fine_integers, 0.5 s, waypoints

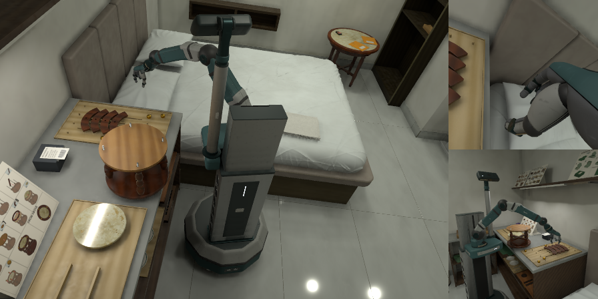R 508 519 975, -4 8 -100, 75 66 2, 28, tips 15 17 124, 16 77 125, 7 43 74. Base. Camera -1088 397 2048, 68 -19 -71, -16 -98 11
50830,51866,97524,-12679,-27956,-780,2822,1488,1680,12438,1551,7687,12543,661,4317,7434,0,0,0

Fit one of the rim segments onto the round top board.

36206,65364,94455,-5077,-31994,127,2848,1491,1657,12438,1549,7702,12544,663,4312,7428,4,0,0
